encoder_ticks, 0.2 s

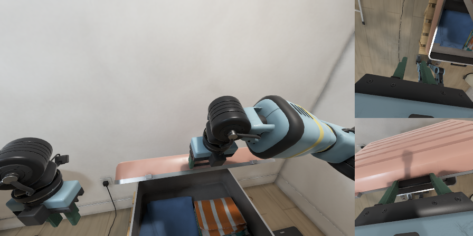R joints 123 39 -75 119 -100 99 78, 490 -144 491, 34 1 -94, 2 -100 0, 80. L joints 121 58 -85 124 -87 95 62, 428 253 414, 0 2 -100, -6 -100 -2, 36. Torso joints 360. Base. Head -9 26. Camera 222 -14 793, 89 -13 -44, -15 -99 0
3451,2486,1190,3407,915,3179,2931,80,3423,2704,1084,3453,1058,3135,2757,36,360,0,0,2048,1950,2342

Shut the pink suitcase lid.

3430,2497,1187,3455,941,3184,2973,70,3423,2705,1084,3456,1057,3134,2758,36,361,0,0,2048,1952,2344
